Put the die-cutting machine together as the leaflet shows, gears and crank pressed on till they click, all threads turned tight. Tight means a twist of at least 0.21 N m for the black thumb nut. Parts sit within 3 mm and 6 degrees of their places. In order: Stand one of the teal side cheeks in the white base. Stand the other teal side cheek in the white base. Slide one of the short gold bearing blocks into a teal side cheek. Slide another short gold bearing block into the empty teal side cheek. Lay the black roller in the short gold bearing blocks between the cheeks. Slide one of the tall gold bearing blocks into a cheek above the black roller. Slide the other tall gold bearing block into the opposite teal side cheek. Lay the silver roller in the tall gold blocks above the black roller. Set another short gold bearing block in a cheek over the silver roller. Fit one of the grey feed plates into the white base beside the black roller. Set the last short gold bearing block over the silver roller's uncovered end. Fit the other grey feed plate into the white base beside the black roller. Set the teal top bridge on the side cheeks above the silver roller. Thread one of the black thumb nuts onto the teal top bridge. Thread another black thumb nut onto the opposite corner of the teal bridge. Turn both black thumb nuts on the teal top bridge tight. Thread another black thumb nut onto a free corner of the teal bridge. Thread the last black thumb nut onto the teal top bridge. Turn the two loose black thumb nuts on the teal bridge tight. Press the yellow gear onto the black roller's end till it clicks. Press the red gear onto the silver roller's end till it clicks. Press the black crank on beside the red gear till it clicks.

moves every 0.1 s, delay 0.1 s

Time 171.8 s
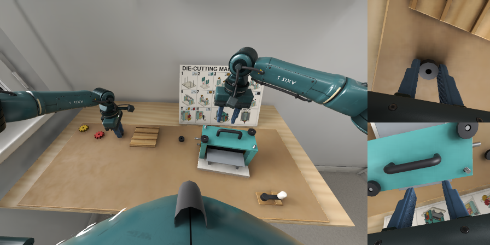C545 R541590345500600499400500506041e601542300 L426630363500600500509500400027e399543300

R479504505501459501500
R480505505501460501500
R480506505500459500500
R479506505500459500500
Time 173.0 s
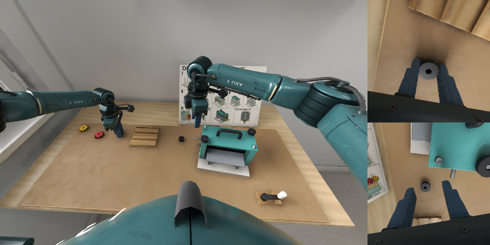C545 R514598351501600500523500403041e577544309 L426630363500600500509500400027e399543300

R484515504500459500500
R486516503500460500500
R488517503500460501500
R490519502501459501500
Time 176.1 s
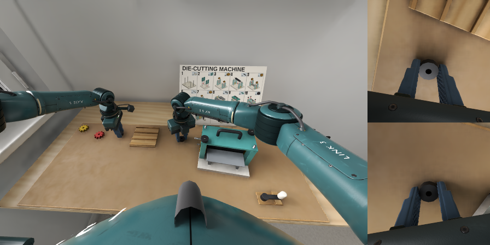C545 R501630354500600500591500541027e558558309 L426630363500600500509500400027e399543300

R508473496500501500500 L515477498
R514461494 L525469496501501500500
R517456491500502500500 L533467495
R519454491 L536467494500501500500e508479505
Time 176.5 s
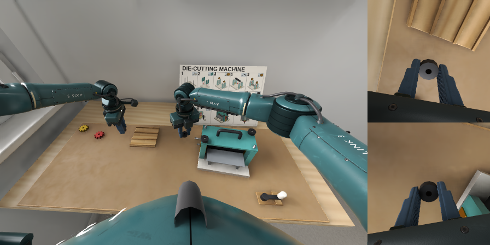C545 R505617352500600501592500540027e565553310 L434620361500600501508501400027e399538300

R519454491499502500500 L537467494499502500500e512478507
R520453490 L539469494
R520454490500501499500 L541472494500501500500
R524458488500502499500 L543477493500501500500
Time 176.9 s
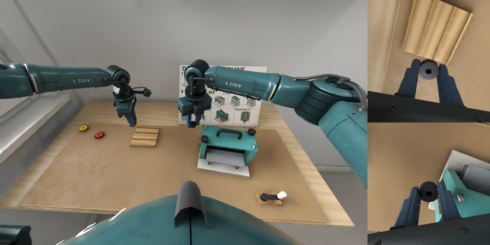C545 R513597348500600500593500538027e577542310 L450606358500600500506500400027e403529303

R529462486 L546481493500502500500
R535471483499501500500 L548485492
R540479481499502500500 L549489492500501499500
R544491479 L549491492500502499500
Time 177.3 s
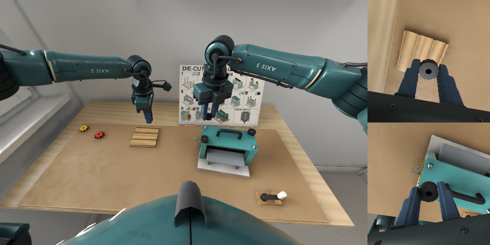C545 R527582341500600500594500535027e591534305 L471598354499600500504500400027e413525308

R545500478500502500500 L549492492
R545506478 L549493492500501500500
R545510478499502500500 L550494491500501500500
R544515478 L549493492500501500500
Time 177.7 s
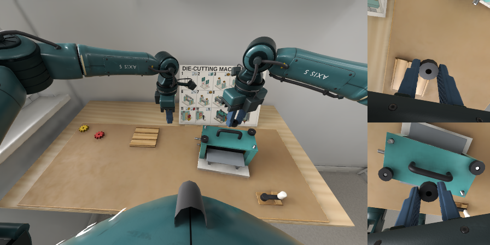C545 R547582332499600501594500533027e609535294 L492594351500600500502500400027e428524313

R541519480499502499500 L549493492500502499500
R534521484 L549494492
R525521488500501500500 L548495492501501500500
R514513493 L541499493501501500500
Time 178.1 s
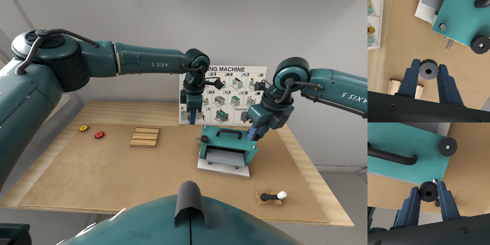C545 R564590324500600500595500530027e623539279 L514591347500600500500500400027e445524315

R504504498 L532503494
L517503497500501499500
R499500500 L505501499
hold
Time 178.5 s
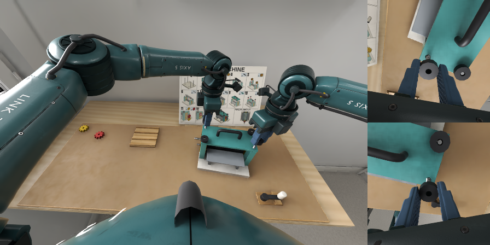C545 R566593322500600500595500530027e625540276 L526592345500600500498500400027e458525314

hold
R500505501e498498502 L500503501500495500500
R499510501499499500500 L500506501500490500500
R499510501 L500508501499489500500
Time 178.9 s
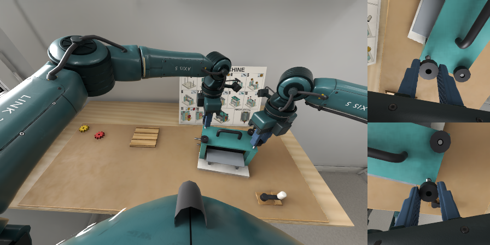C545 R566594323500600500595500530027e625540276 L526593345500600500503500400027e458526314

R500508500500500500500 L500508501499490501500
R500505500 L500506500500493501500
R500505500 L500505500
R500505500 L500505500
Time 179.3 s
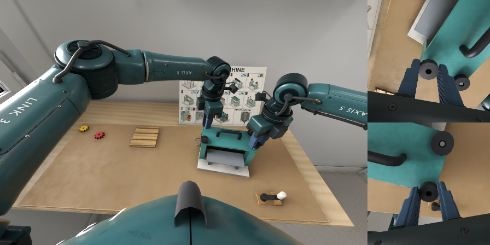C545 R566598323500600499595500531027e625541276 L526596345499600499516500401027e459527314

R500504500 L500506500
L500505500
L500503500
L500502500
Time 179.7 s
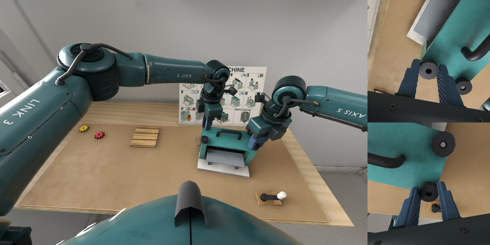C545 R566599323500600499595500531027e625542276 L526599345499600499516499401027e460528314

hold
hold
R500500500500523499500 L500501500500523500500
R500500500500546499500 L500501499500547500500
R500500500500554499500 L500501499500554500500
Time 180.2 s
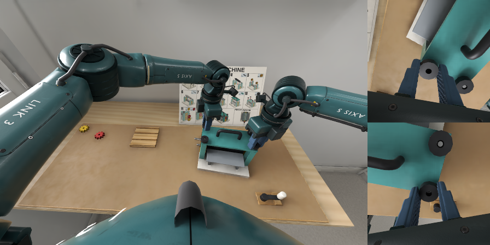C545 R566599323500600500599500517027e625542276 L526599345499600500502500400027e460529314

R500500500500554499500 L500501499500554500500
R500500500500555499500e501497500 L500501499500555500500
R500500500499555499500 L500501499499555500500
R500500500499555500500 L500501499499555500500
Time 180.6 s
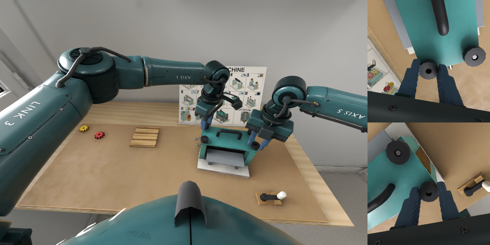C545 R566599323500600500579500439027e625542276 L526598345500600501428501431027e458530315

R500500500500555500500 L500501499500555500500
R500500500500555499500 L500501499500555500500
R500500500500554499500 L499501499499554500500
R500500500500555500500 L499501499499555500500
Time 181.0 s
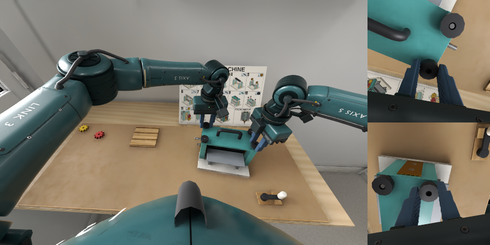C545 R566599323500600500508500400027e625542276 L526598345501600501400501507027e457532315

R500500500500555500500e500498500 L499502500500555500500
R500500500500555499500 L499502500500555500500
R500500500500554499500 L499502500500554501500
R500500500500555499500 L499502500500555501500
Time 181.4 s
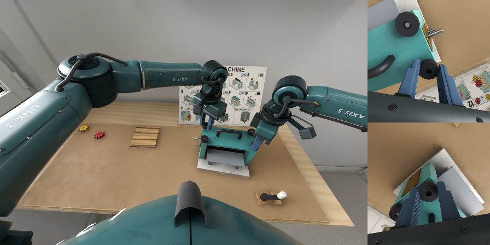C545 R566599323501600500432500427026e625543276 L526598345502600501438501579027e456534315

R500500500500555499500 L499502500500555500500
R500500500500555499500 L499502500500555500500
R500500501500555499500e500497501 L499502500500555501500
R500500501500555498500 L499502500500555501500
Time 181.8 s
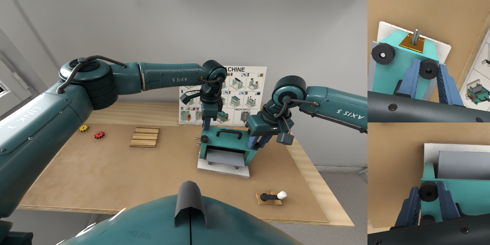C545 R566599322500600500400500502026e625544276 L526598345503600500517500598027e456535315

R500500501500555498500 L499502500500555500500
R500500500500555499500 L499502500499555500500
R500500500500555499500 L499502500500555501500
R500500500500554499500 L499502500500554500500
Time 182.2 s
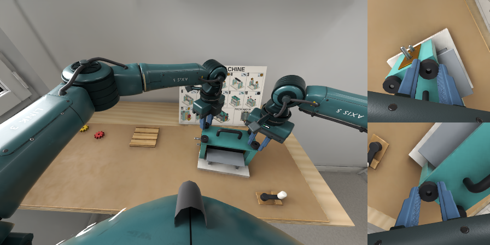C545 R566599322501600500435501576026e625543276 L526598345502600499585499553027e456536315

R500500501500555500500 L499502500500555500500
R500500501500555500500e500500500 L500502500500555501500
R500500500500551499500 L500502500500551501500
R500500500500532500500 L500502500500531501500
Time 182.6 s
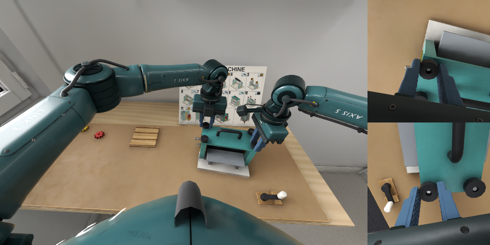C545 R566599323501600499512501599026e625544277 L526598345501600499596499472027e457537315

L499502500500511501500
hold
R500500500500500500500
hold
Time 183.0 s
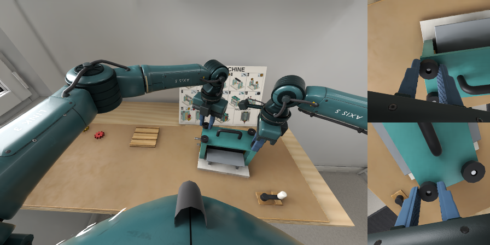C545 R566599323501600499539500592026e625545276 L526598345501600499584499446027e457537315

R500500500500496500510 L499502500500496500510
R500500500500477500500 L499502500500476500500
R500500500500457500500 L499501500500455500500
R500500500500447501500e500497500 L500500500500447500500
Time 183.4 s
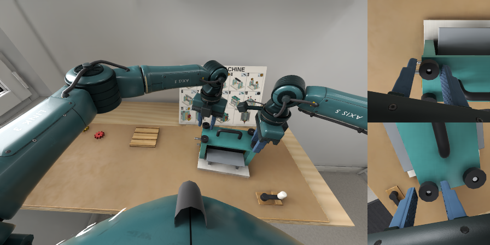C545 R566599322501600499516501599036e625545276 L526599345501600499595499469037e457537315

R500500500500445501500 L500500500500445500500
R500500500500446500500 L500500500500445500500
R500500500500445500500 L499499500500445500500
R500500500500445501500 L499499500500446500500e498495500
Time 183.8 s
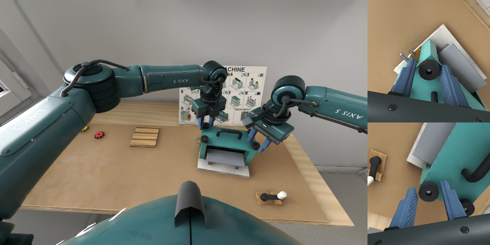C545 R566599322501600499438501579036e625544276 L526599345502600499587499549037e456537315

R500500500500445501500 L500500500500445500500
R500500500500445500500e501495500 L500500500500445500500
R500500500500445500500 L500500499500445500500
R500500500500445501500 L500500500500445500500
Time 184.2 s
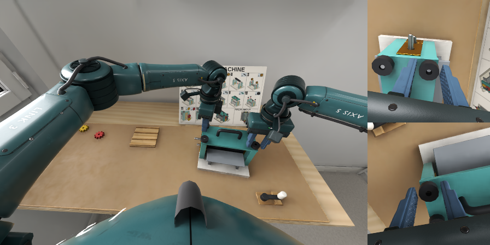C545 R566599323501600500400501507036e625543276 L525599345502600500522500598037e456535315

R500500500500445501500 L501500500500445500500
R501500500500445500500 L501500500500445500500e503495500
R500500500500446500500 L500500500500446500500
R500500500500445501500 L500500500500445500500
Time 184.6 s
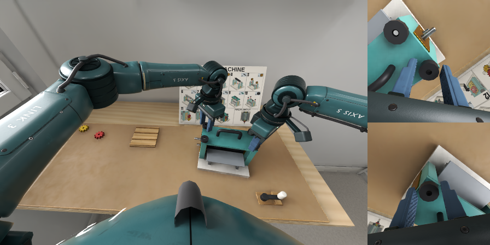C545 R566599323501600500428500430036e625543276 L526599345502600500442501582037e456534315

R500500500500446501500 L500500499500446500500
R500500500500445500500e501496500 L500500500500445500500
R500500500500445500500 L500500500500445500500e502494499
R500500500500446501500 L501500500500445500500
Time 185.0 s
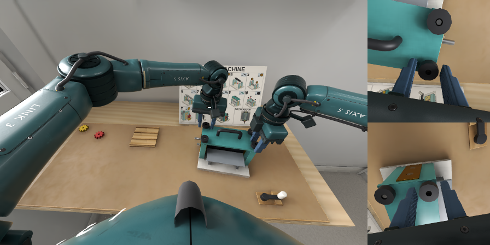C545 R566598323501600500504500400036e625542276 L526598345501600500401501512037e457532315

R500500500500445501500 L501499500500445500500
R500500500500445500500 L500500500500446500500
R500500500500445500500 L500500500500446500500
R500500500500445500500 L500500500500445500500
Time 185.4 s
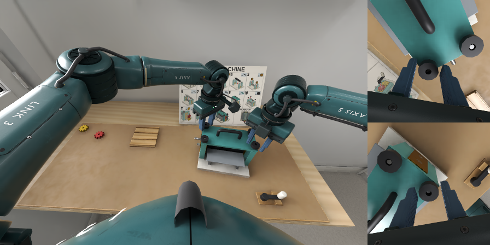C545 R566599323500600500577500436036e625542276 L526599345500600500424501435037e458530315

R500500500500446500500 L501500500500445500500
R500500500500446501500 L501500501500446500500
R500500500500449501500e500496500 L500500501500449500500
R500500500500469500500 L500500500500469500500
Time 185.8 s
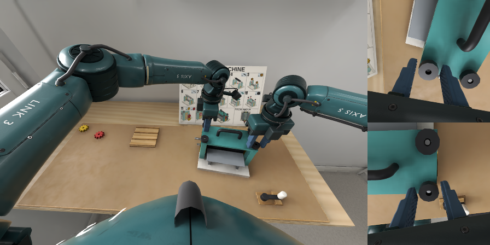C545 R566599322500600500599500512036e625542276 L526599345500600500497500400037e459529314

R500500500500489500500 L500500500500489500500
hold
hold
R500500500500523499464 L499500500500523500464
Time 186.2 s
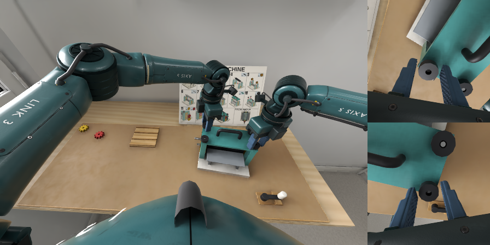C545 R566599322500600499595500531036e625541276 L526599345500600500516500401037e459528314

R500500500500546499500 L499500499500546500500
R500500500500554500500 L500500499499554500500
R500500501500555500500 L501500499500555500500
R500500501500555499500 L500500499500555500500
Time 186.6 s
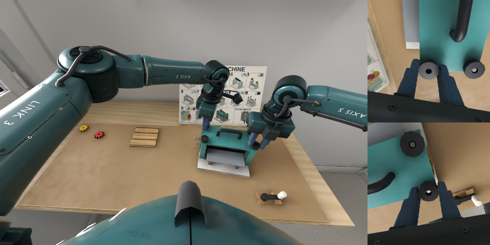C545 R566599322500600500594500467028e625542276 L526599345500600500453500412028e459530314

R500500501500555500500e500498500 L500500499500555500500
R500500500500555499500 L500500499500555500500
R501500500500555499500 L500500499500555501500
R501500500500555499500 L500500499500556500500
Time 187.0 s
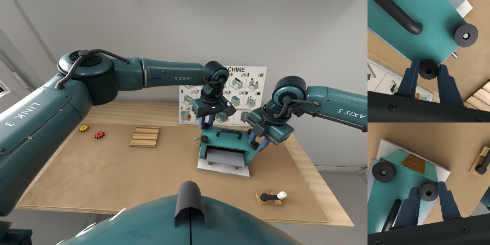C545 R566599322500600500538500408028e625542276 L526599345501600501403501477028e458531315

R501500500500555499500 L500500499500555500500
R501500500499555499500 L499501499500554501500
R501500500499555499500e500497501 L499501499500555501500
R500500500500555499500 L499501499500555501500
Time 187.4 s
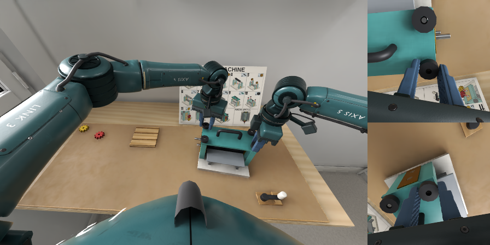C545 R566599322500600500457500410028e625543276 L526599345502600501417501556028e457533315

R500500500500555499500 L499501499500555501500
R500500500499555500500 L499501499500555501500
R500500500500555499500 L499501500500555501500
R500500500500555499500 L499501500500555501500
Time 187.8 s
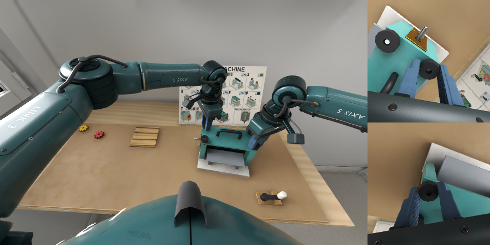C545 R566599323500600500404500471028e625543276 L526599345503600500486500599028e456535315

R500500500500555499500 L499501500500555500500
R500500500500555499500e499500501 L499501500500555500500
R500500500499555499500 L499501500500555500500
R500500500499555499500 L499501500500555500500
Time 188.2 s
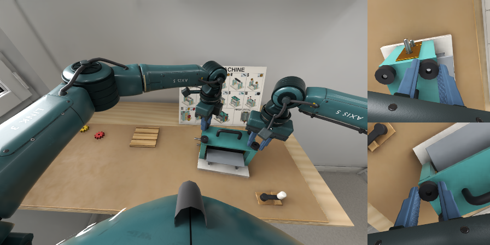C545 R566600323500600500414500551028e625545276 L526599345502600499564499577028e456536315

R500500500499555499500 L499501500500555500500
R500500500499555499500e499499502 L499501500500554500500
R500500500499556499500 L499501500500555500500
R500500500499555499500 L500501500500556500500
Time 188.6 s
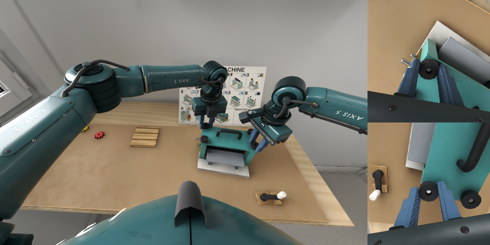C545 R566599323500600500481500598028e625544276 L526599345501600498600499504028e457537315

R500500500499551499500 L500501500500551500500
R500500500499532500500 L500501500500531500500
L500501500500511500500
L500501500500502500500
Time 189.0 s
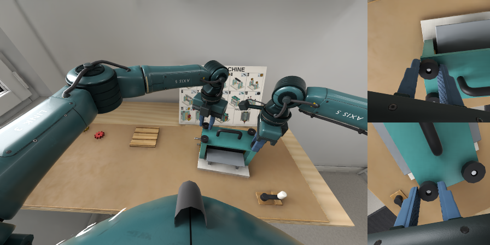C545 R566599323500600500539500592028e625545276 L526599345500600499585499448028e457537315

R500500500499500500500
hold
R500500500499496500510 L500501500500496500510
R500500500499477500508 L500501500500477500508
R500500500499456500500e500496501 L500500500500456500500
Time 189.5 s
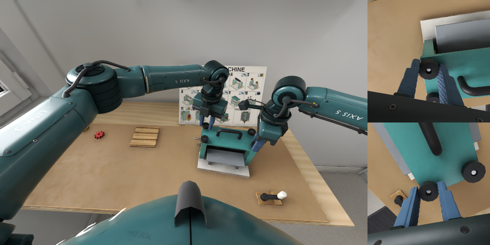C545 R566599323501600500537500593028e625545276 L526599345500600499586499449032e457537315

R500500500500447501500 L499499500500447500500
R500500500500445501500 L499499501500445500500
R499500500500445500500 L500500501501445500500
R499500500500445500500 L500500500501445500500
